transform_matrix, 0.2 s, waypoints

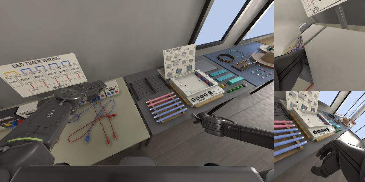R 359 -379 133, 10 10 -99, 71 -71 0, 27, tips 13 19 104, 17 59 105, 3 59 105, -11 59 102, -23 62 91. L 578 376 47, 8 8 -99, 31 -95 -5, 14, tips 9 -25 105, 18 -50 107, 2 -51 106, -11 -45 101, -23 -43 92. Base. Head 0 50. Camera 129 -1 705, 64 0 -77, 0 -100 0
right matrix: 0.700 0.708 0.100 0.359 0.701 -0.707 0.096 -0.379 0.139 0.003 -0.990 0.133; gripper: 0.027; thumb: 0.013 0.019 0.104; index: 0.017 0.059 0.105; middle: 0.003 0.059 0.105; ring: -0.011 0.059 0.102; little: -0.023 0.062 0.091
left matrix: 0.948 0.309 0.075 0.578 0.303 -0.950 0.076 0.376 0.095 -0.049 -0.994 0.047; gripper: 0.014; thumb: 0.009 -0.025 0.105; index: 0.018 -0.050 0.107; middle: 0.002 -0.051 0.106; ring: -0.011 -0.045 0.101; little: -0.023 -0.043 0.092
base: 0.000 0.000 0.000
head: 0.001 0.878

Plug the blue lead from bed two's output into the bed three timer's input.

right matrix: 0.700 0.707 0.100 0.359 0.701 -0.707 0.096 -0.380 0.138 0.003 -0.990 0.133; gripper: 0.028; thumb: 0.013 0.020 0.104; index: 0.017 0.060 0.106; middle: 0.003 0.060 0.105; little: -0.023 0.061 0.092
left matrix: 0.935 0.342 0.097 0.567 0.338 -0.939 0.062 0.368 0.113 -0.025 -0.993 0.046; gripper: 0.016; thumb: 0.009 -0.023 0.104; index: 0.018 -0.052 0.106; middle: 0.002 -0.054 0.105; ring: -0.011 -0.049 0.101; little: -0.023 -0.047 0.092
head: 0.000 0.878
